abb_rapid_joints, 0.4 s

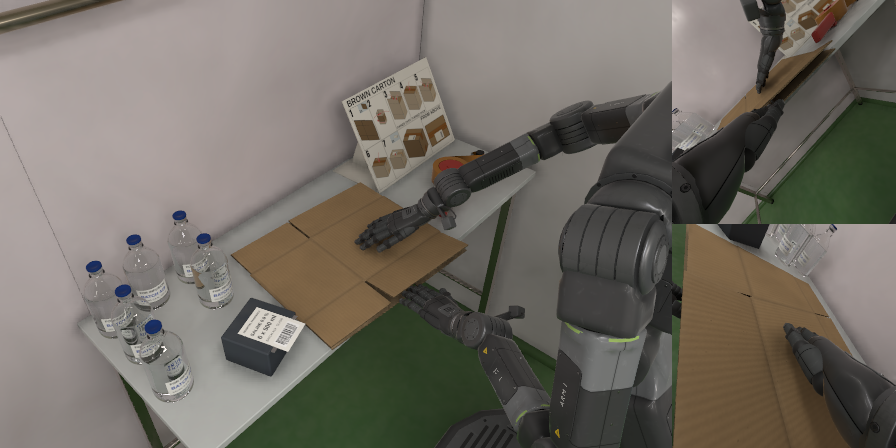R joints 52 30 -89 75 44 -27 23, 499 -83 754, 4 3 -100, 76 65 5, 29, tips 55 104 74, 27 142 98, 4 155 100, -18 144 99, -40 123 85. L joints -16 18 -37 106 -23 -33 34, 301 53 734, 26 -11 -96, -89 36 -28, 27, tips 55 -104 74, 26 -142 99, 5 -151 105, -17 -143 100, -39 -123 85. Torso joints 379. Base. Camera -63 798 1705, 51 -58 -64, -76 -65 -2
T_ROB_R: MoveAbsJ [52.0,29.7,-89.1,75.1,44.2,-26.9,23.5], vmax, fine, tool0;
T_ROB_R: g_MoveTo 29.4;
T_ROB_R: Set_thumb [55.5,104.1,74.1];
T_ROB_R: Set_index [26.7,142.1,98.3];
T_ROB_R: Set_middle [3.9,154.9,100.1];
T_ROB_R: Set_ring [-17.6,143.7,99.2];
T_ROB_R: Set_little [-40.2,123.2,84.8];
T_ROB_L: MoveAbsJ [-16.5,18.3,-37.1,105.9,-23.5,-32.7,34.5], vmax, fine, tool0;
T_ROB_L: g_MoveTo 27.5;
T_ROB_L: Set_thumb [55.3,-103.6,74.5];
T_ROB_L: Set_index [26.3,-141.7,99.4];
T_ROB_L: Set_middle [5.1,-150.5,104.9];
T_ROB_L: Set_ring [-17.0,-142.6,100.0];
T_ROB_L: Set_little [-39.5,-122.5,84.7];
Set_torso [379.3];
Set_base [0.0,0.0,0.0];

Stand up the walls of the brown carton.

T_ROB_R: MoveAbsJ [53.6,27.8,-92.9,72.2,50.8,-30.2,19.7], vmax, fine, tool0;
T_ROB_R: g_MoveTo 14.6;
T_ROB_R: Set_thumb [55.5,104.1,74.0];
T_ROB_R: Set_index [26.7,138.1,102.3];
T_ROB_R: Set_middle [9.3,124.4,124.1];
T_ROB_R: Set_ring [-15.6,137.5,105.0];
T_ROB_R: Set_little [-40.1,122.9,84.2];
T_ROB_L: MoveAbsJ [-10.5,18.3,-38.3,105.7,-18.1,-37.0,32.2], vmax, fine, tool0;
T_ROB_L: g_MoveTo 30.3;
T_ROB_L: Set_thumb [54.8,-103.9,74.5];
T_ROB_L: Set_index [26.7,-144.0,95.9];
T_ROB_L: Set_middle [3.0,-155.8,99.1];
T_ROB_L: Set_ring [-17.8,-145.4,97.1];
T_ROB_L: Set_little [-39.5,-122.5,85.7];
